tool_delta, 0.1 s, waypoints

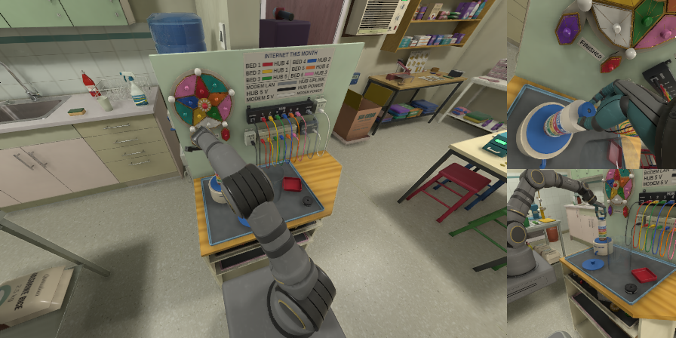R -164 504 589, 0 100 1, 15 -1 99, 15, tips 13 22 105, 12 64 105, 6 36 62. Base. Head -18 44. Camera 765, 0 69 72, 100 0 0

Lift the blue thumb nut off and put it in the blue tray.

R501501497497500453497t500500499i501497499m500500500 B500501500 E501500
